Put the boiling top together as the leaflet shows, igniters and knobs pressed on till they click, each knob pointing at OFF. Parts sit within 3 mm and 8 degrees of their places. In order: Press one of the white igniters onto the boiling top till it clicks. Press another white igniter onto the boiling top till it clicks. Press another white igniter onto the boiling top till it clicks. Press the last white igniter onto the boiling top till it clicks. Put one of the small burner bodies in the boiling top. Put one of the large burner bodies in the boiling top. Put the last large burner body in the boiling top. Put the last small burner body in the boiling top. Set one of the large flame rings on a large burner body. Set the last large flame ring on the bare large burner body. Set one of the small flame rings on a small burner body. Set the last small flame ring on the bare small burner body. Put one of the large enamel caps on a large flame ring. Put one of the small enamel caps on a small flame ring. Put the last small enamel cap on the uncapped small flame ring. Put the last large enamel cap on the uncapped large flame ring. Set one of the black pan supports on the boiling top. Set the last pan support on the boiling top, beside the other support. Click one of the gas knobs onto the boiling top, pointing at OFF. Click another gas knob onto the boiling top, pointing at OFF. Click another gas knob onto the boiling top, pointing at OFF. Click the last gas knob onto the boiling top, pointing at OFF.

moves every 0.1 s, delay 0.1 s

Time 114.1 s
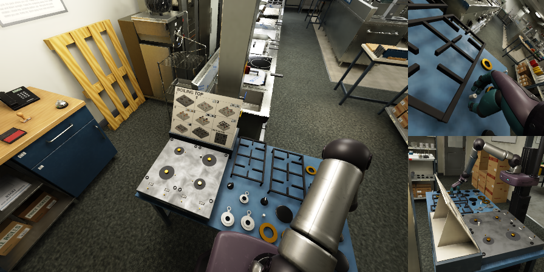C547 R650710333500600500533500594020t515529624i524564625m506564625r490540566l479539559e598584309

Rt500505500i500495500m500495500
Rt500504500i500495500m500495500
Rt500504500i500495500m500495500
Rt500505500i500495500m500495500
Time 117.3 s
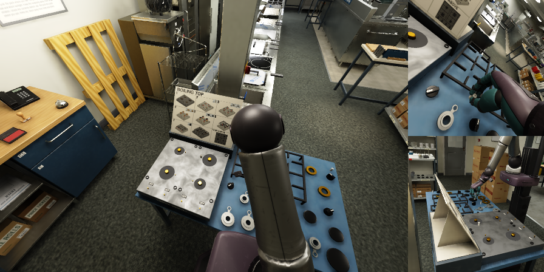C547 R558684340500600500533500594002t515538624i524554625m506555626r490543556l478542551e520551299

R432500504
R432500504e439510461
R432500504e440513457
R432500504e443516454
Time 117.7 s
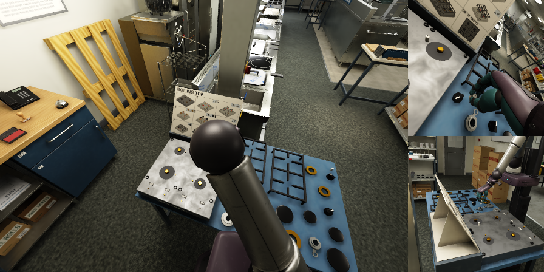C547 R535684342500600500533500594002t515538624i524554625m506555626r490543556l478542551e500554286

R432500504
R432501504
R432502504
R433503504
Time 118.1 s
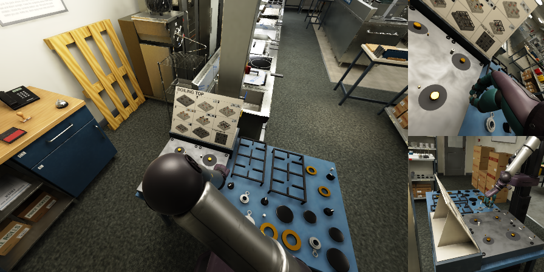C547 R512685343500600500533500594002t515538624i524554625m506555626r490543556l478542551e484560271

R434504504
R439507504
R454512503
R472516502
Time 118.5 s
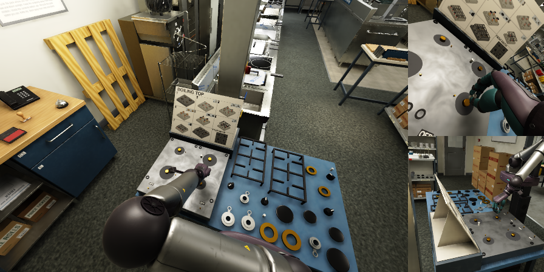C547 R490687345500600500533500595002t515538624i524554625m506555626r490543556l478542551e473571258

R489513501
R497507500
hold
hold
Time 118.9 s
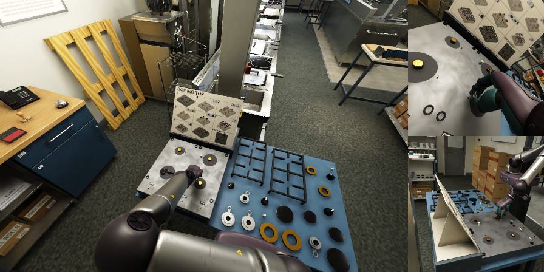C547 R485691345500600500533500595002t515538624i524554625m506555626r490543556l478542551e471575257

hold
hold
hold
R503499500
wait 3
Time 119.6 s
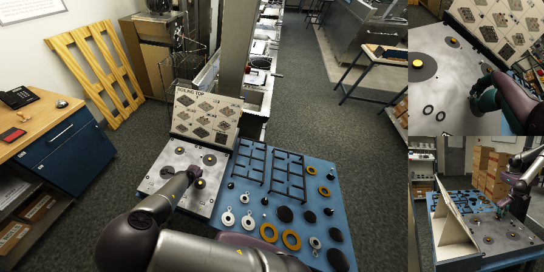C547 R486691345500600500533500595002t515538624i524554625m506555626r490543556l478542551e471575258

hold
R502502501
R503504502
R503504502i498495498m500492496
hold
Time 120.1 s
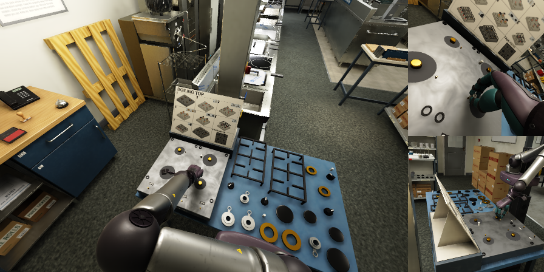C547 R486692346500600500533500595002t515538624i524554625m506555626r490543556l478542551e471576259

hold
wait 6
R500500499
hold
R499502499
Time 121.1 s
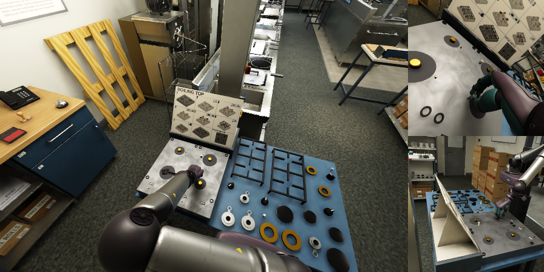C547 R486692346500600500533500595003t516537624i523555625m506555625r490543556l478542551e471576259

R500504499
R500506499
R501506499
R501505500
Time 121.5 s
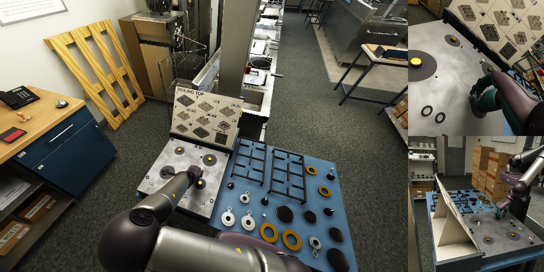C547 R486693346501600500533500595003t516537624i523555625m506555625r490543556l478542551e470577259

hold
hold
R500500499
hold
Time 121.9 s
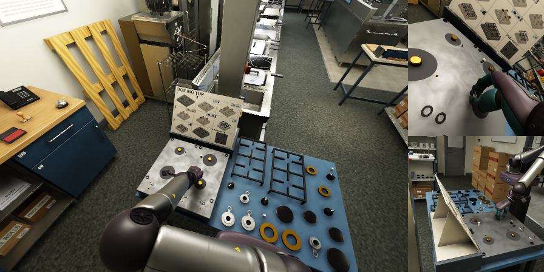C547 R486695346500600500533500595003t516537624i523555625m506555625r490543556l478542551e470578260

hold
hold
hold
R501501500t502519492i498490496m499490495
R501504500t502524490i498488496m499488494
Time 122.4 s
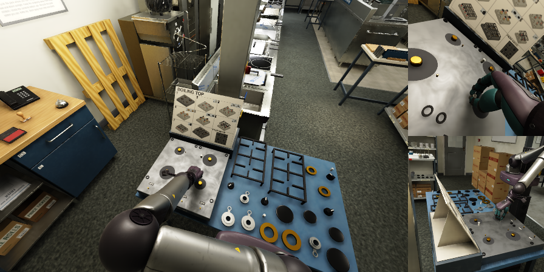C547 R486695346500600500533500595003t516538624i523555625m506555625r490543556l478542551e470578260

R501506499i498488495
R501508499t502524490
R501509499
R501509499
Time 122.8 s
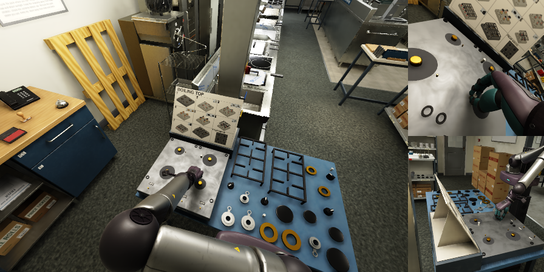C547 R486695346500600500533500595001t516538624i525553625m507555625r490543556l478542551e469579260

hold
R501509499
hold
R501510498
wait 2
R501499500t501512495i498495498m499494497
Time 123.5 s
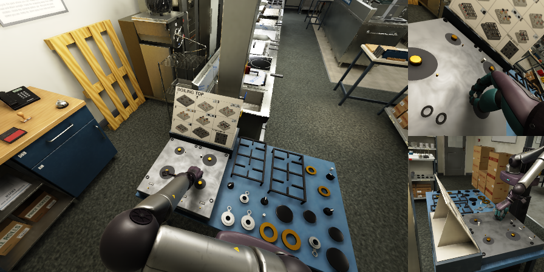C547 R486696347500600501533499595000t516538624i525552624m506555625r490543556l478542551e469580261

R501499499t500499500i500500501m500499500
R501499499t500498500i500502500m500502500
R502499498t500497500i500504500m501504500
R505493499t500491500i502512500m500511500r500499502l500499501
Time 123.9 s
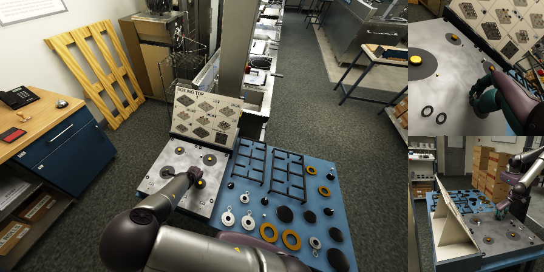C547 R486695346501600500533500595005t516535624i525554625m506556625r490543556l478542551e470579260

R512486500t500490500i500514500m500513500r500496504l500499503
R530482502500501500500t500494500i499511500m500509500r500499505
R548484504500503500500i498504500m500502500r500499503l501499506
R562488505500506500500i499500501r500501504
